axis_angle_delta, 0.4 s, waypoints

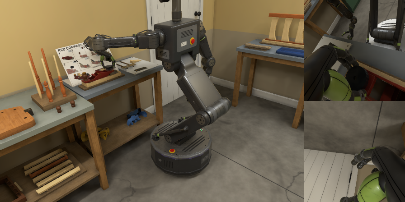R 181 -362 435, 81 -59 4, 15 13 -98, 70, tips 15 5 124, 24 89 125, 6 90 126, -10 40 66, -22 39 60. L 449 314 863, -1 0 -100, 59 81 -1, 47, tips 16 -18 125, 24 -79 125, 6 -80 125, -10 -43 56, -22 -42 51. Base. Camera -1033 1173 1443, 67 -57 -48, -68 -73 -7

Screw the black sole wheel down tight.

right position: 0.0 0.0 0.0; rotation: 0.95 -0.20 0.25 0.1; gripper: 7.0; thumb: 0.0 0.0 0.0; index: 0.0 0.0 0.0; middle: 0.0 0.0 0.0; ring: 0.0 0.0 0.0; little: 0.0 0.0 0.0
left position: 0.1 -0.1 0.0; rotation: 0.01 0.03 -1.00 14.1; gripper: 3.2; thumb: 0.0 -1.3 -0.2; index: -0.1 0.5 0.0; middle: 0.0 0.7 -0.1; ring: 0.0 0.0 0.0; little: 0.1 0.1 0.0
base: 0.0 0.0 0.0
